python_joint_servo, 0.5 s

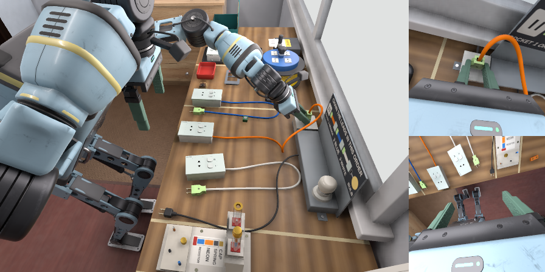R joints 164 41 -82 106 -50 112 -105, 390 -187 314, 0 0 -100, 0 -100 0, 110. L joints 139 9 -121 59 -107 45 -112, 800 90 58, 72 0 -70, 0 -100 0, 27. Torso joints 264. Base. Camera 566 -569 634, -12 68 -72, 99 13 -5
right.servo_j([2.869, 0.724, -1.428, 1.855, -0.876, 1.948, -1.833])
right.gripper.move(0.110)
left.servo_j([2.419, 0.149, -2.105, 1.038, -1.873, 0.793, -1.963])
left.gripper.move(0.027)
torso.move(0.264)
base.move(0.000, 0.000, 0.000)

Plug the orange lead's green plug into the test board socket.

left.servo_j([2.415, 0.144, -2.097, 1.021, -1.850, 0.803, -1.993])
left.gripper.move(0.042)
